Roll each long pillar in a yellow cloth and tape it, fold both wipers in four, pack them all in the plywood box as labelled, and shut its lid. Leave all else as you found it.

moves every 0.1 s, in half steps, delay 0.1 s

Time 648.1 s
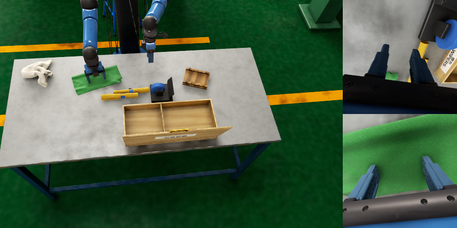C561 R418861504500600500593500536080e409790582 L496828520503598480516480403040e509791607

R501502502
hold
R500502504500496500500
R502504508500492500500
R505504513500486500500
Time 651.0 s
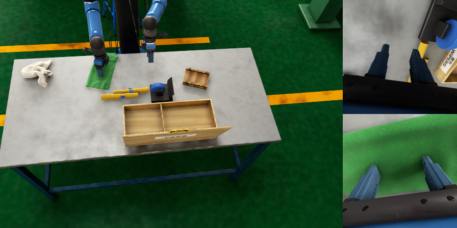C561 R425861523500600500512500599080e407793600 L496828520503598480516480403040e510791607

R501504506500476500500
R501504506500478500500
R501504506500480500500
R500502504500484500500
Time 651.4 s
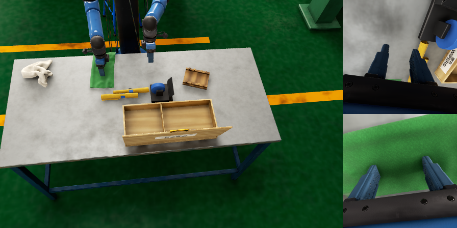C561 R425861524500600500494500600080e407793601 L496828520503598480516480403040e510791607

R499504503500488500500
hold
hold
R498504501500498500500
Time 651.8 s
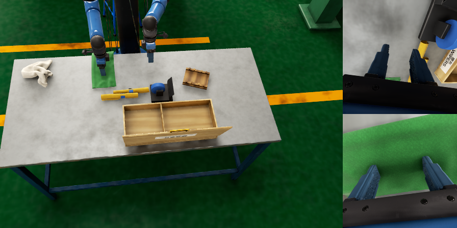C561 R425861524500600500488500599080e407793601 L496828520503598480516480403040e510791607

R500500500500500500497
R500492500500500500500
R499482503497498499490
R498470508493498499493
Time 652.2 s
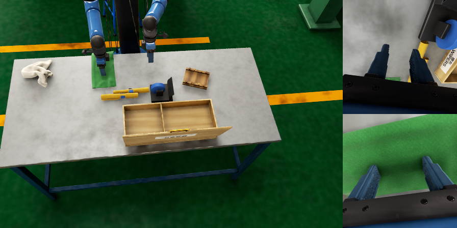C561 R425860524500600500487500599080e407793602 L496828520503598480516480403040e509791607

R498462513488500499493
R497464520483500498500
R495472528478500498493
R494478535474500498500
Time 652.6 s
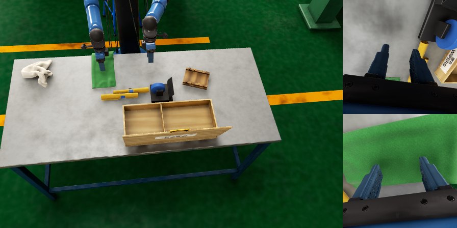C561 R425852527502599489487511599063e404792614 L496828520503598480516480403040e509791607

R492480543473500496495
R489484547473500496500
R492490548473500496496
R493494545473500496500
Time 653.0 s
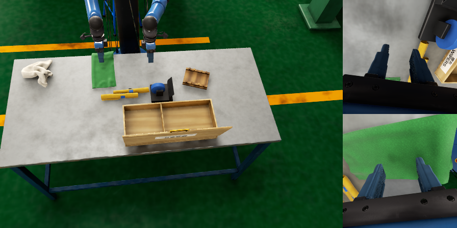C561 R423848537504595469487531594054e398787634 L496828520503598480516480403040e509791607

R491496541472500495500
R492500541472500495500
R492506541471500497495
R492510541471500497500
